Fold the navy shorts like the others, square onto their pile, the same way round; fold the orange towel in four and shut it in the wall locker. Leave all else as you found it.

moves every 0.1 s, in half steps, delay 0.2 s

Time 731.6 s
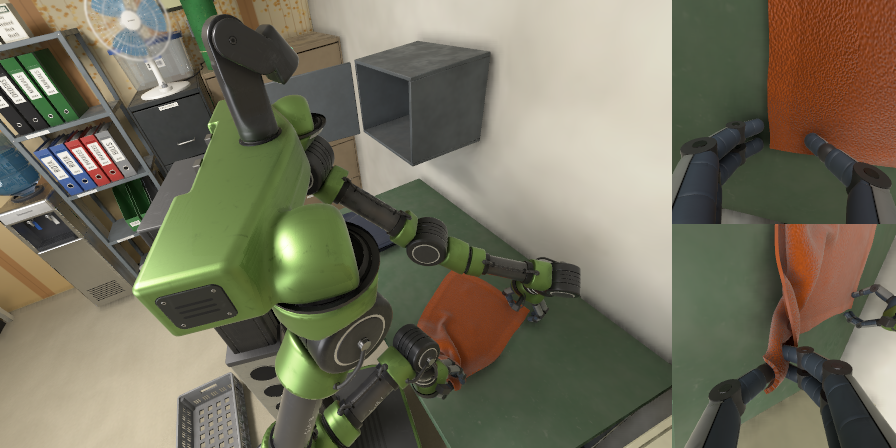C539 R539712336562575524553437557000t500494645i512504646m488504647e443670284 L608729391510599506438501578044t500531645i512470647m488470647e535648398

hold
L495504504t500495500i500505500m500505500
L494504505
L492504507t500495500i500505500m500505500
L492504507t500495500i500505500m500505500
L492504507t500495500i500505500m500505500
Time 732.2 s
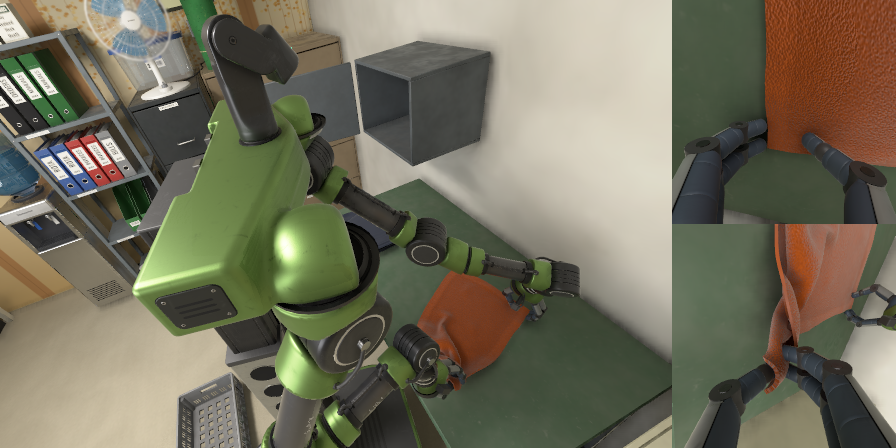C539 R540712336562575524553437557000t500494645i512504646m488504647e443670284 L608729392510599506438501578036t500527645i512474647m488474647e535648399

L492504507t500496500i500505500m500505500
L491504509t500496500i500505500m500505500
L491504509t500496500i500505500m500505500
L491504509t500496501i500505500m500505500
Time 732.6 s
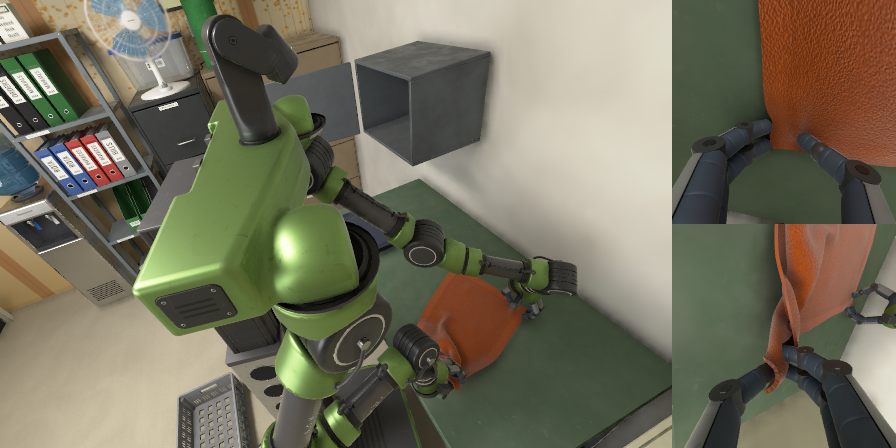C539 R540712336562575524553437557000t500494645i512504646m488504647e443670284 L607729393510599506438501578025t500522645i512480647m488480647e533651400

L491504509t500497501i500505500m500505500
L491504509t500496501i500505500m500505500
L491504509t500496500i500506500m500505500
Lt500496500i500506500m500505500
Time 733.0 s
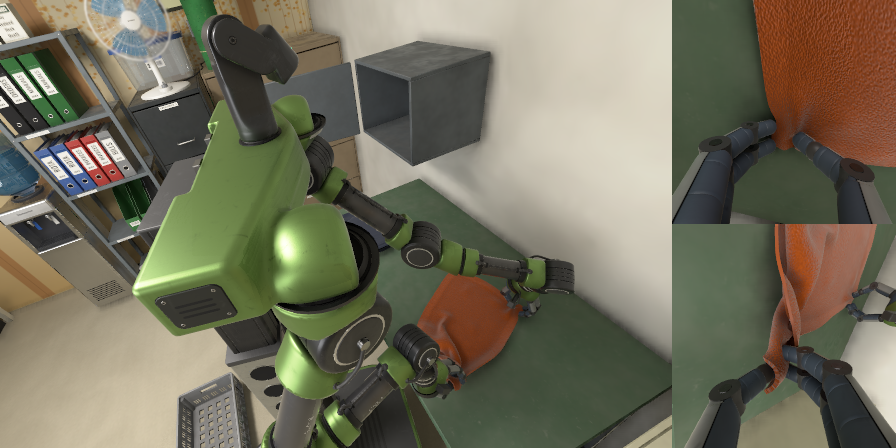C539 R539712336562575524553437557000t500494645i512504646m488504647e443670284 L606729394510599506438502579014t500517645i512485647m488486647e531653401

Lt500496501i500506500m500505500
Lt500496500i500507499m500506499
Lt500495500i500507499m500506500
Lt500499500i500507499m500505500
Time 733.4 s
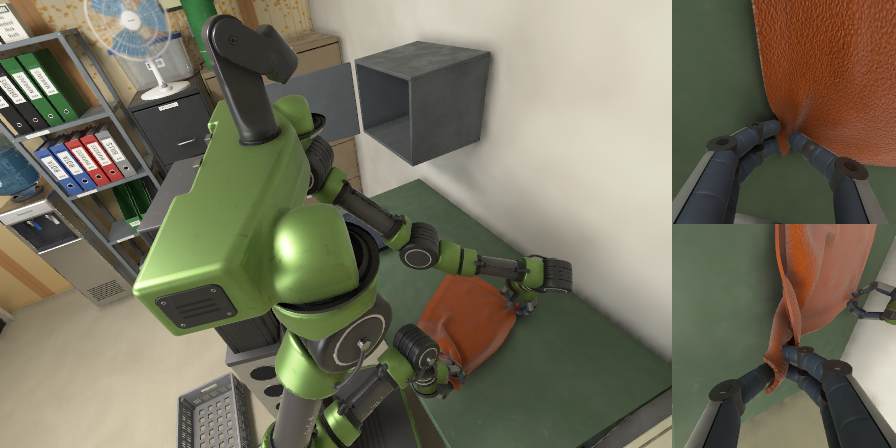C539 R540712336562575524553437557000t500494645i512504646m488504647e443670284 L606729394510599506438502578007t500513646i512488648m488490647e530654401

Li500507499m500505500
Lt500501500i500507499m500507499
Lt500499500i500504499m500504499
Lt500489496i500508496m500509496
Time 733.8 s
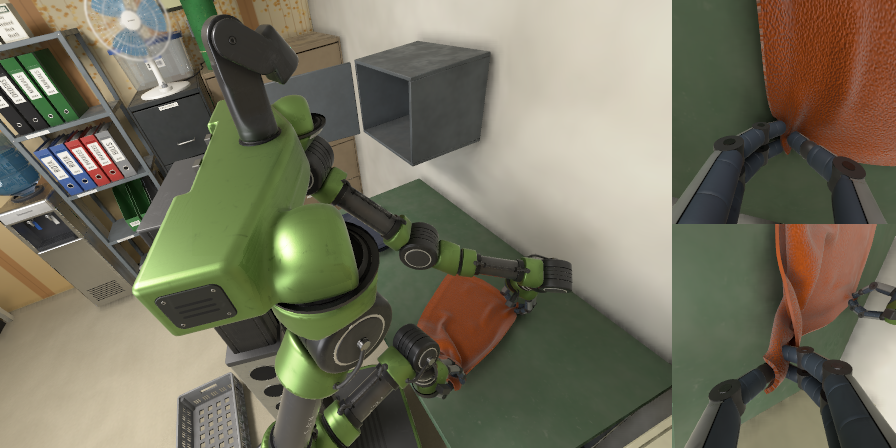C539 R540712336562575524553437557000t500494645i512504646m488504647e443670284 L606729394510599506438502579000t500513646i512495647m488495648e530654401

Lt500479490i500515492m500516491
Lt500473485i500520489m500521488
Li500520489
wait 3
R499492502e500494500 L496496502e500494500
R499480502e500482500 L496486502e500482500
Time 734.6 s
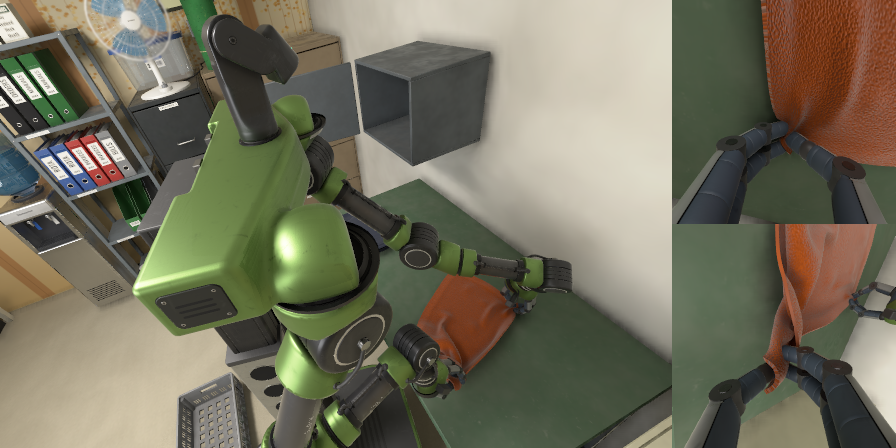C539 R540712336562575524553437557000t500494645i512504646m488504647e443670284 L606729394510599506438502578000t500511645i512496646m488497647e530654401

R499466502e500468500 L496470502e500468500
R497454500e500456500 L497454500e500454500
R497442500e502450501 L497440500e500450500
R497434500e502448501 L497432500e499448502
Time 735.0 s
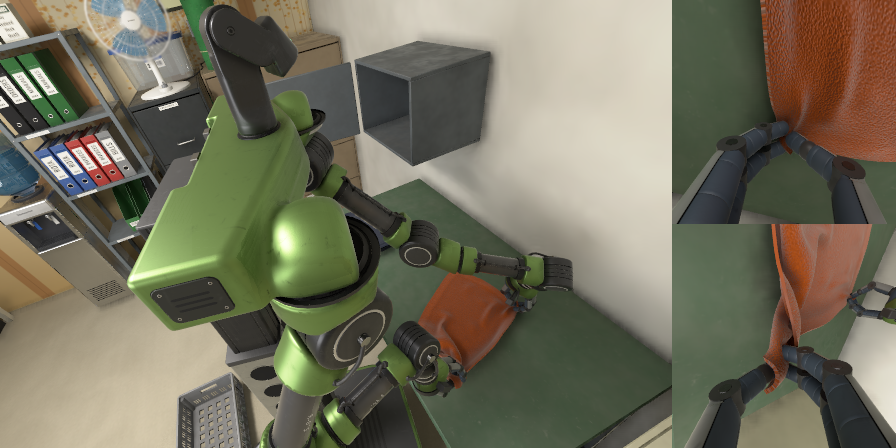C539 R540708336562575524553437557000t500494645i512504646m488504647e443665284 L606725395510599506438502579000t500511645i512496646m488497647e530650401

R497436500e502448501 L499436502e500446500
R499440502e502448501 L498442503e502446501
R499444502e502448501 L498446503e502444501
R499446502e502446501 L497446500e502444501
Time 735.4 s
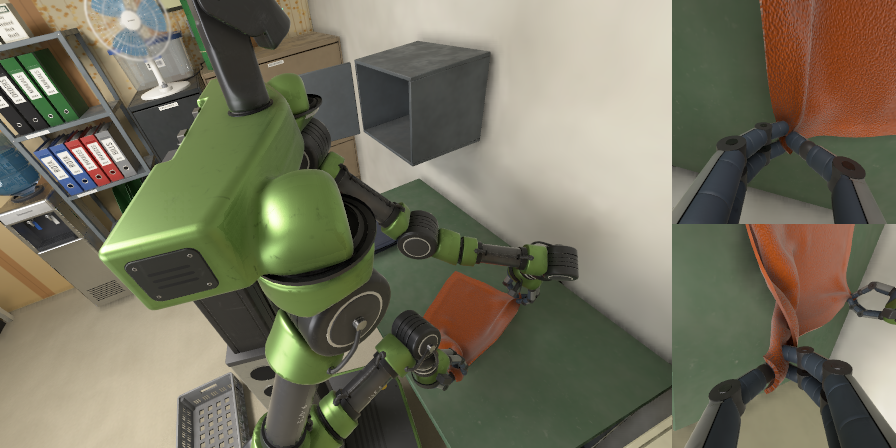C539 R540698336562575524553437557000t500494645i512504646m488504647e443658284 L606716394510599506438502579000t500511645i512496646m488497647e530643401

R497446500e500446500 L497444500e503444500
R497444500e500446500 L497444500e503444500
R497444500e500446500 L497444500e503444500
R497444500e502446501 L497444500e503444500
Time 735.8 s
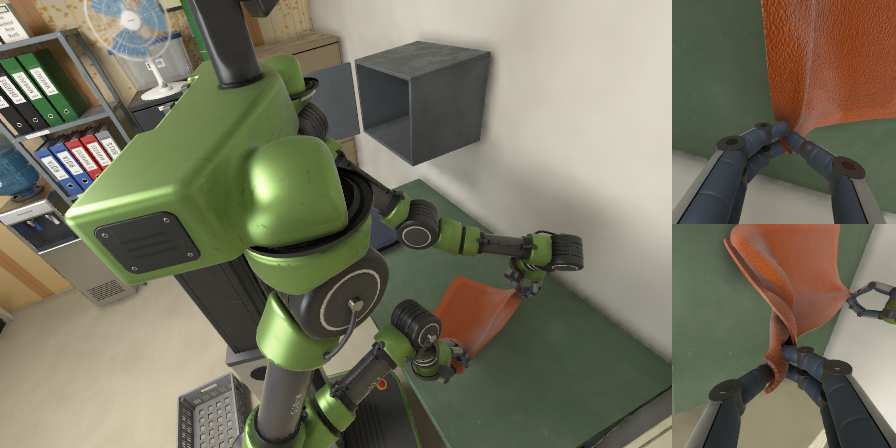C539 R540689336562575524553437557000t500494645i512504646m488504647e444649284 L606707394510599506438502579000t500511645i512496646m488497647e530634401

R497446500e502446501 L497446500e503444500
R497446500e502448501 L499444502e502444501
R497446500e502448501 L498446503e502446501
R498448503e502448501 L498448503e503446500
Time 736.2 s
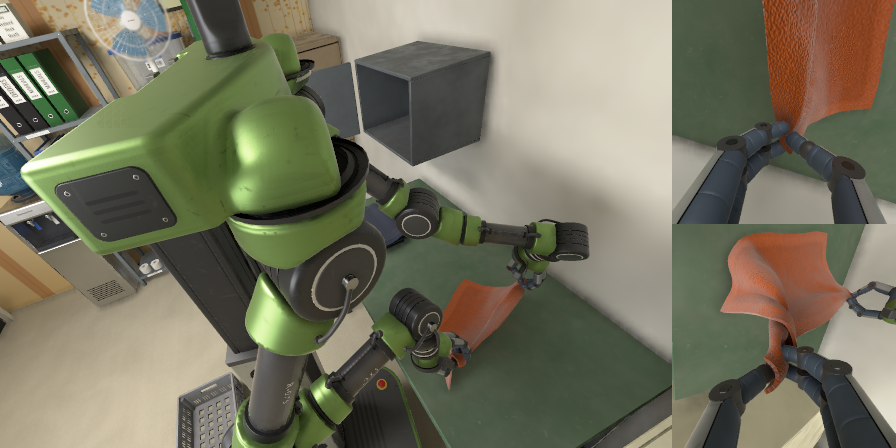C539 R540680336562575524553437557000t500494645i512504646m488504647e443640284 L606697394510599506438502579000t500511645i512496646m488497647e530625401

R498446503e502448501 L496446502e502446501
R498450503e500446500 L497448500e503444500
R497456500e499446502 L497456500e506440499
R497470500e497458500 L497470500e507452498
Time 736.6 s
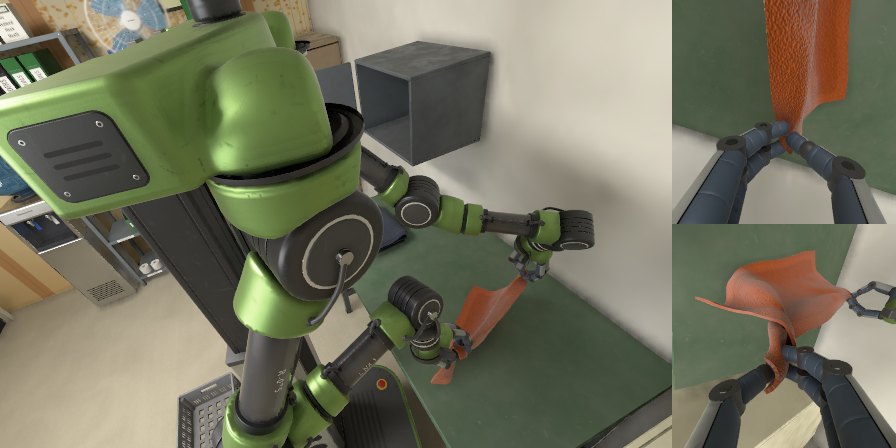C539 R540670336562575524553437557000t500494645i512504646m488504647e444629284 L606687395510599506438502579000t500511645i512496646m488497647e529614401

hold
L499492502
hold
hold
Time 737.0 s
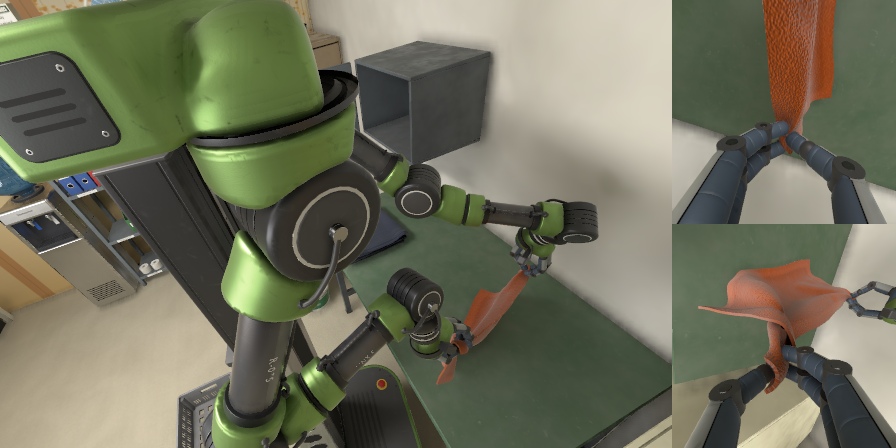C539 R540666336562575524553437557000t500494645i512504646m488504647e443623284 L605684394510599506438502579000t500511645i512496646m488497647e530608401

hold
hold
hold
hold
